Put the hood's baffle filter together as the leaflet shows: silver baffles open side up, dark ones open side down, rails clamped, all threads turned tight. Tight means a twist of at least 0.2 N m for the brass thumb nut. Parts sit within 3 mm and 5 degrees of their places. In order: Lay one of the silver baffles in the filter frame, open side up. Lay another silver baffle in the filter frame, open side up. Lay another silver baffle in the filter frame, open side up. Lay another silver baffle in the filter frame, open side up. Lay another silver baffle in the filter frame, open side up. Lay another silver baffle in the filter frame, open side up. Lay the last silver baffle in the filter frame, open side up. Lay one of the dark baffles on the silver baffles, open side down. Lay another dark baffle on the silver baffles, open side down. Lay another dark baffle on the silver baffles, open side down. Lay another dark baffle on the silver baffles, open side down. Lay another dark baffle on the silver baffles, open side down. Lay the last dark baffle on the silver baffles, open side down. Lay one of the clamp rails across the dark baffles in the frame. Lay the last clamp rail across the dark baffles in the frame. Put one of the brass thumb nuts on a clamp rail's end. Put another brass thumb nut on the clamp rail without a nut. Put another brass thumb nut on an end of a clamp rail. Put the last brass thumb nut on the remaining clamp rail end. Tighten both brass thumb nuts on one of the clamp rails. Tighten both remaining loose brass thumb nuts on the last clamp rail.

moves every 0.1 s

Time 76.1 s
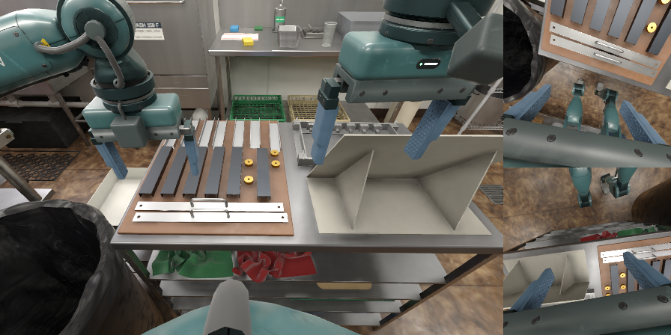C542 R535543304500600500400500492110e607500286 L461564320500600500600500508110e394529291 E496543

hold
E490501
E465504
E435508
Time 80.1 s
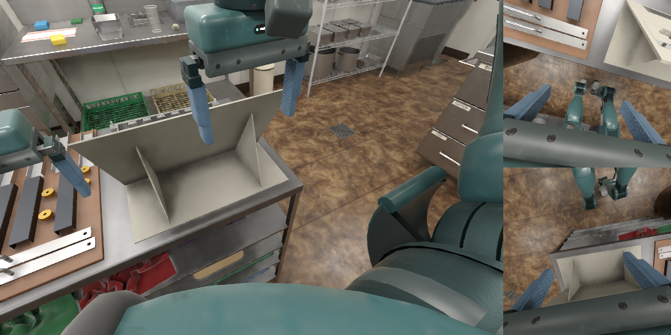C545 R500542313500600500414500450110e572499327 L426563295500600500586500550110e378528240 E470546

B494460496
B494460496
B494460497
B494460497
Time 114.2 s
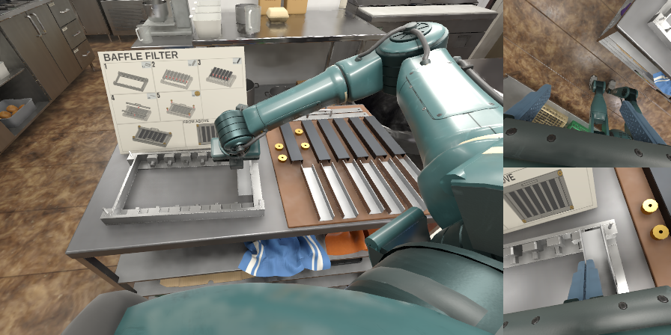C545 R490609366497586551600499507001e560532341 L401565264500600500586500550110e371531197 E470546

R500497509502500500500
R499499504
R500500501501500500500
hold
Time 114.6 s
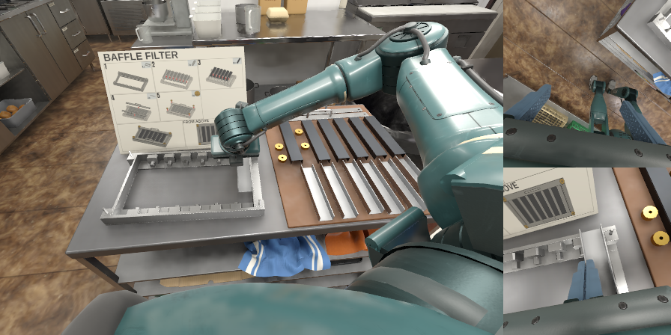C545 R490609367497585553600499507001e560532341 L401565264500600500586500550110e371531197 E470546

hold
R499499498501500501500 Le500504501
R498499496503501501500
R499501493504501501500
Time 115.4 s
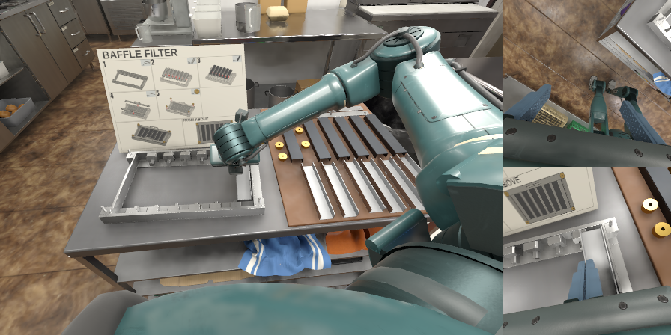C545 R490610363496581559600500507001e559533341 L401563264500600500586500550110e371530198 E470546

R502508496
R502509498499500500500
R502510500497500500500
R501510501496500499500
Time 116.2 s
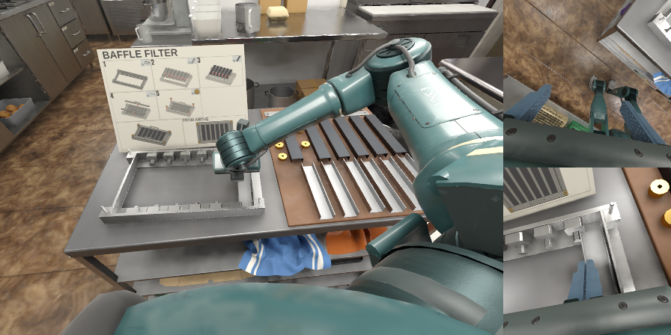C545 R490618363497584554600500507001e558537341 L401563264500600500586500550110e371530198 E470546

hold
hold
R500500501500500500500
hold
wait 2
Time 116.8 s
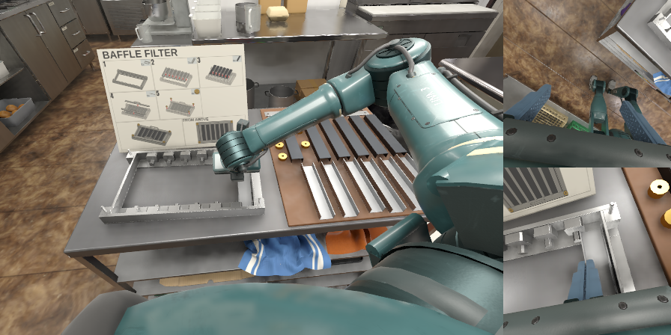C545 R491617363497584554600500507001e558537341 L401563264500600500586500550110e371530198 E470546

R500500500
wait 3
R500500500500500500510
R500500500500500500507
hold
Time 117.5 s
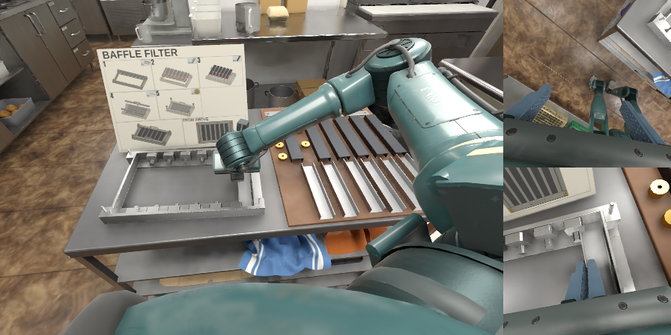C545 R491617363497584554600500507005e558537341 L401563264500600500586500550110e371530198 E470546

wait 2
R500497500
R500492500499500500500
R500485500
R501479500
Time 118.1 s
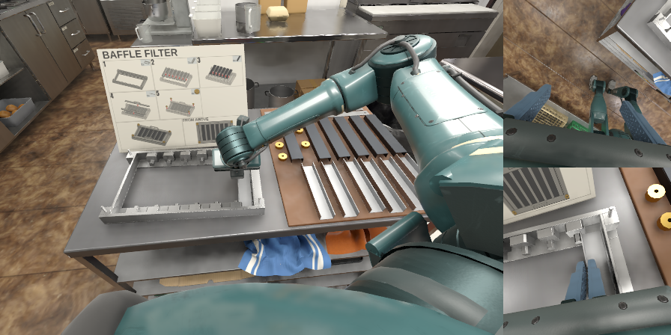C545 R491614363497585553600500507005e559535341 L401563264500600500586500550110e371530198 E470546

R502476500
R508476498499500500510
R524481495497500500500
R539488492496499500500e541490487
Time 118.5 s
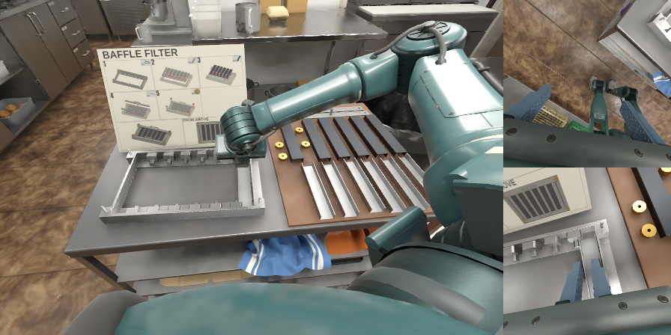C545 R496604362496586551600500507015e568531339 L401563264500600500586500550110e371530198 E470546

R546495491495499499500e549496482
R548499490495499499500e551503477
R548502490495499499500e549507473
R548501490495499499500e549507468
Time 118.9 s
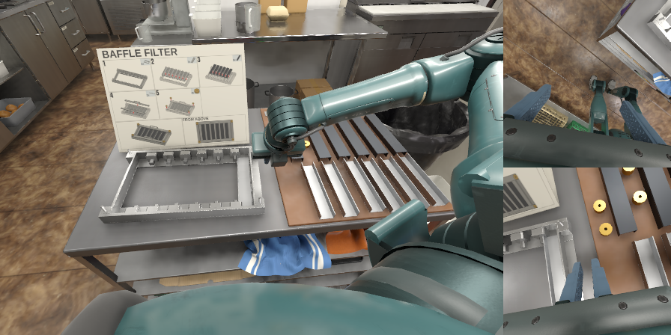C545 R516603357496589545600500509015e589531329 L401563264500600500586500550110e371530198 E470546

R549501489494499499500e546509463
R548501490494499499500
R546501490495500500500
R544501490495500499500
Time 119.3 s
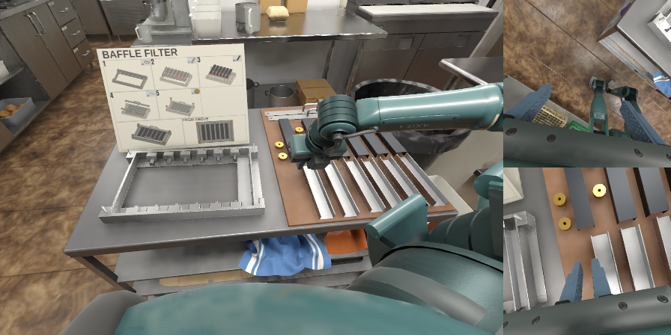C545 R537603353496593538599501510015e609536311 L401563264500600500586500550110e371530198 E470546

R534500493
R522500496498499500500
R511501498498500500500
hold
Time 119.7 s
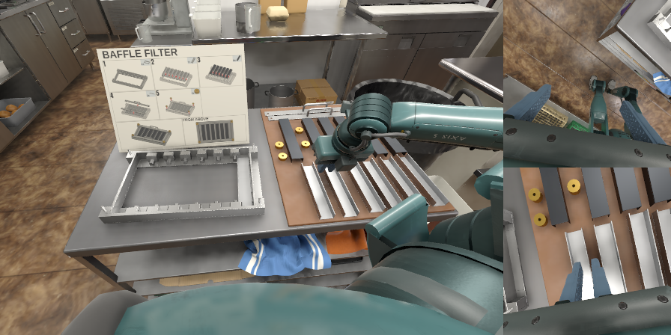C545 R547603350496594534599501511015e616540300 L401563264500600500586500550110e371530198 E470546

R500500500
hold
R500502499
R500511495
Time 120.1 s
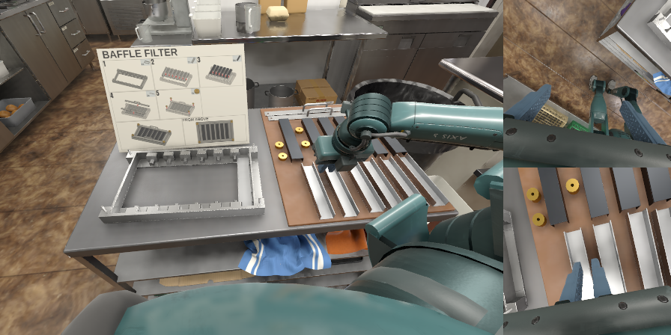C545 R547604350496594534599500510015e616540300 L401563264500600500586500550110e371530198 E470546

R500520491
R500523492
R500522495
R500521497
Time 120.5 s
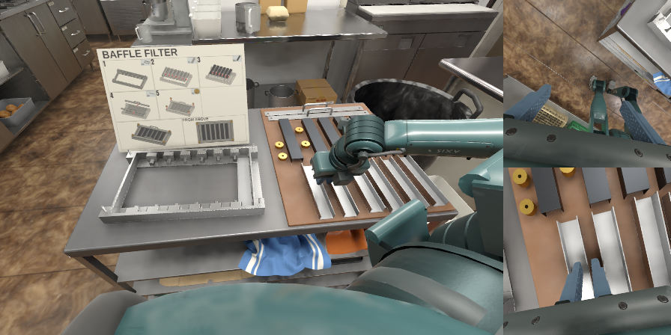C545 R547613347496594534599500510015e615540301 L401563264500600500586500550110e371530198 E470546

R500517499
R499509500
R500503500
hold
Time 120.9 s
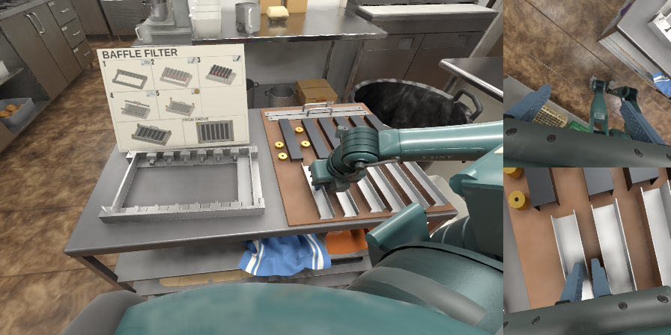C545 R547617347496594534599500510015e615540303 L401563264500600500586500550110e371530198 E470546

R500501500500500500485
hold
hold
hold
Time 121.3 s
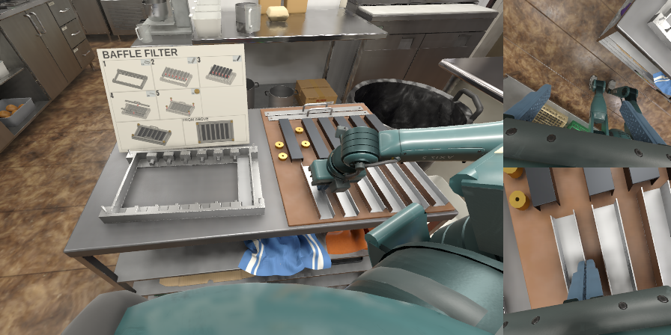C545 R547617347496594534599500510001e615540303 L401563264500600500586500550110e371530198 E470546

R501499500
R501488500
R500476500
R499473500
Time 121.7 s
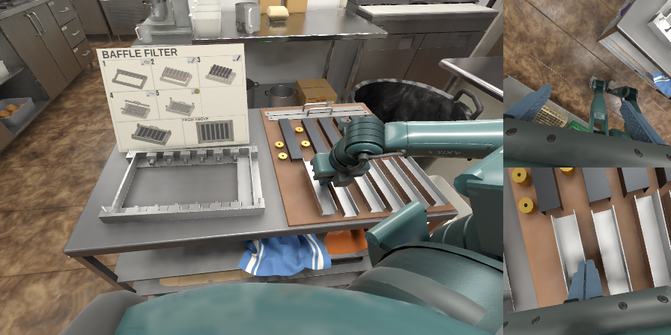C545 R547610347496594534599500510001e616540300 L401563264500600500586500550110e371530198 E470546

R500478500
R500488500
hold
hold
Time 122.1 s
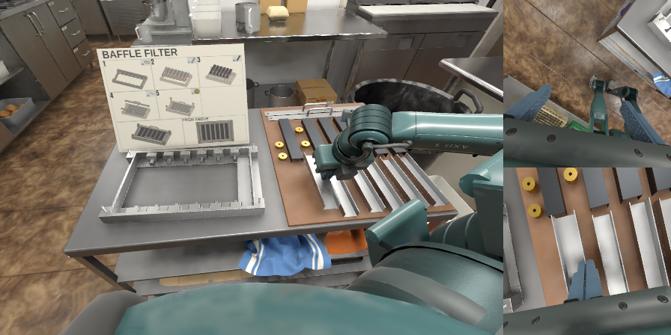C545 R547606347496594534599500510001e617540299 L401563264500600500586500550110e371530198 E470546

R498499501
R488496502
R475492503
R461491504
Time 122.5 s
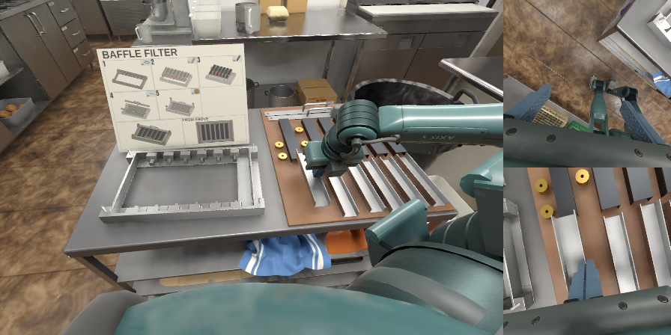C545 R540604348496594534599500510001e613538305 L401563264500600500586500550110e371530198 E470546

R452493504
R448496504
R447499504
R447500504
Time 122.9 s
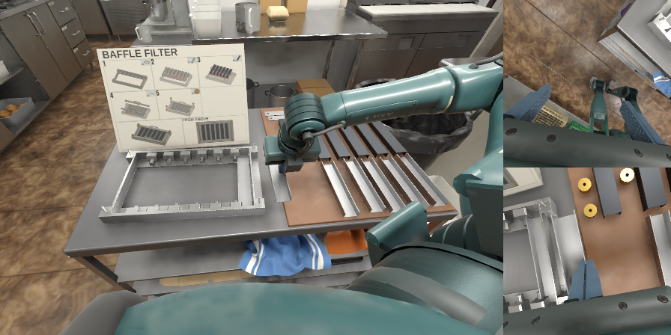C545 R517603350497594534599500510001e594533326 L401563264500600500586500550110e371530198 E470546

R448500504
R447499504500501500500
R447499504
R448500504e446495516
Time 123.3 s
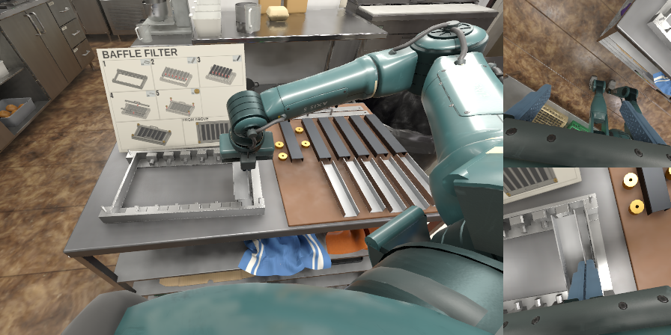C545 R494602352498594534600499509001e570531338 L401563263500600500586500550110e371530198 E470546

R449500505
R448499505
R448499504500500501500
R449499504
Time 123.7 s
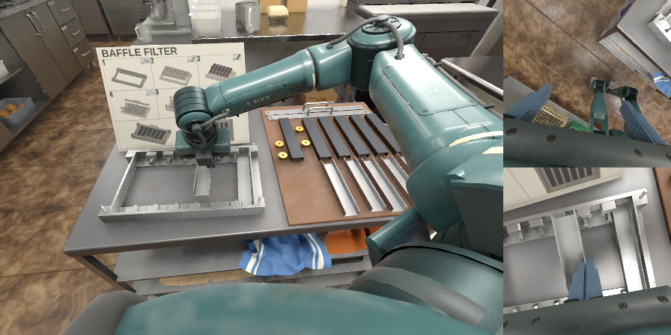C545 R472602354498594534600499509001e547530342 L401562264500600500586500550110e371530198 E470546

R449499505
R448500505501501500500
R448500504
R448499504500500501500
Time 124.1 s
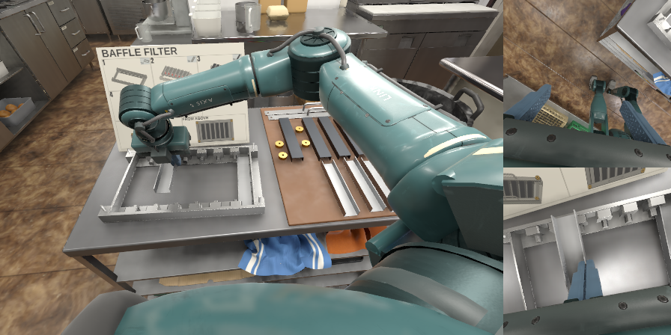C545 R449602356499594534600499507001e525533339 L401562264500600500586500550110e371530198 E470546

R449500505500500501500
R450501506
R452502505
R465507504
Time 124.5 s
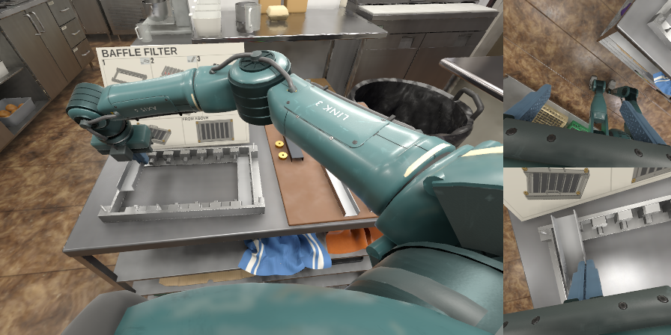C545 R428602357498594534600499507001e504537329 L401562264500600500586500550110e371530198 E470546

R480512503
R492509503
hold
R500500501
hold
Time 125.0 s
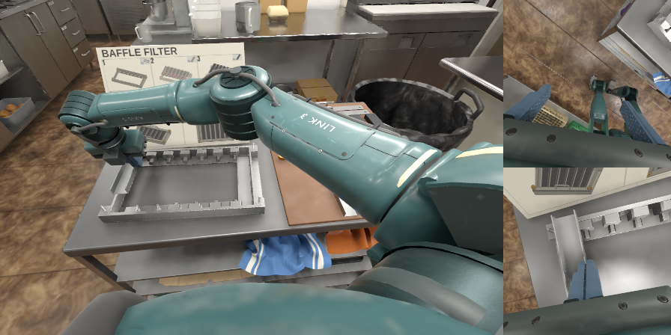C545 R424606358498594534600499507001e497540324 L401562264500600500586500550110e371530198 E470546

hold
hold
R501501495502500500500
R503503490503500501500
R503504488503500501500
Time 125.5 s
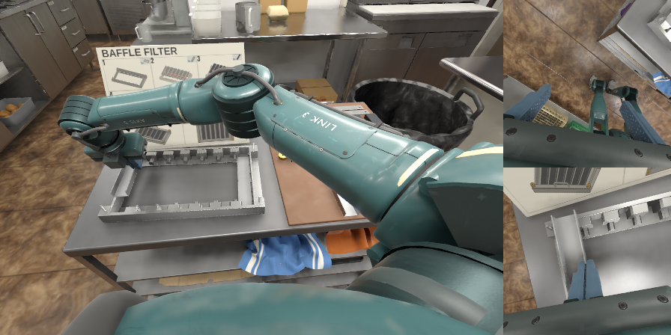C545 R425606356497593536600500508001e499540325 L401562264500600500586500550110e371530198 E470546

R502505490503501500500
R500507494503500500500
R499509496503500500500
R500508497
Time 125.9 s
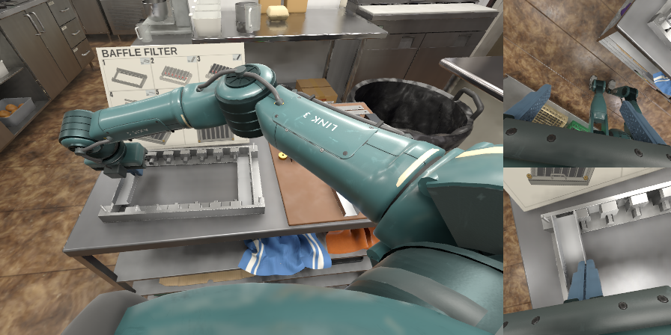C545 R425609353497591541600500507001e499541325 L401562264500600500586500550110e371530198 E470546

R500508496
R500508498499500500500
R499509499497500500500
R499509500496500500500
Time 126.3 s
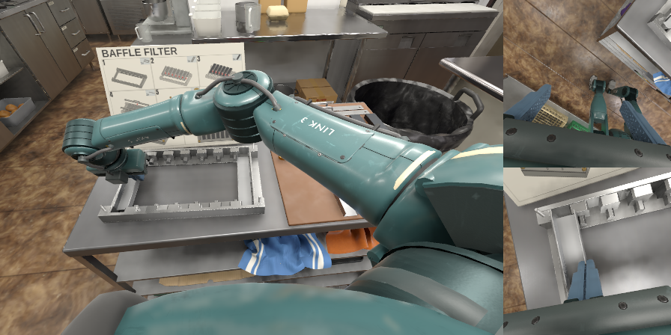C545 R425613352497592539600500507001e498543325 L401562264500600500586500550110e371530198 E470546

R499510501496500500500
R499509501497500500500
R500508500498500500500
R500504500498500500500
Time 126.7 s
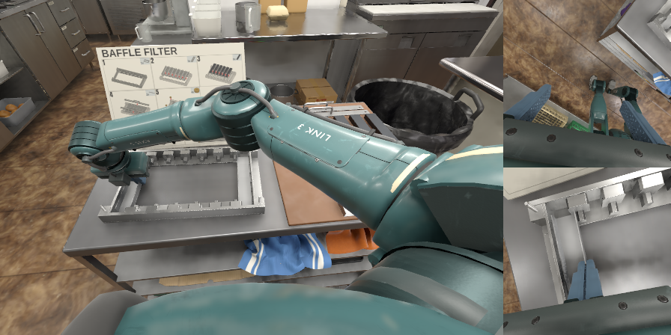C545 R425617352498594535600500507001e498546324 L401562264500600500586500550110e371530198 E470546

R500501500
hold
hold
R500501500500500500510
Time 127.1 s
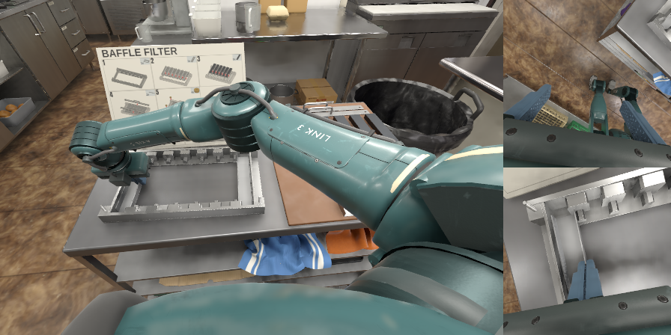C545 R425617352498594535600500507001e498546324 L401562264500600500586500550110e371530198 E470546

R500501500500500500507
hold
hold
R500498500
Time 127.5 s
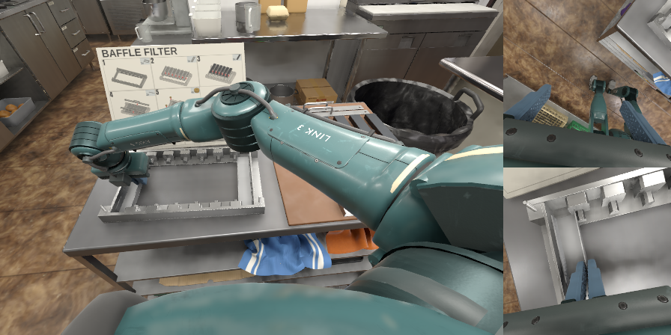C545 R425617352498594535600500507005e498546324 L401562264500600500586500550110e371530198 E470546

R500493500
R500486500
R500481500
R503477500500500500510
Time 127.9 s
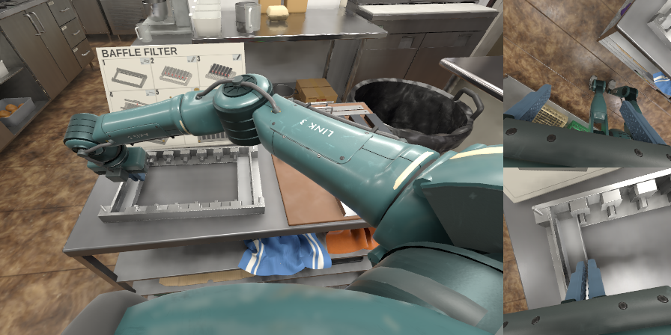C545 R425612352498594535600500507005e498543325 L401562264500600500586500550110e371530198 E470546

R508474500
R521478501
R538487501
R550494501499499499500
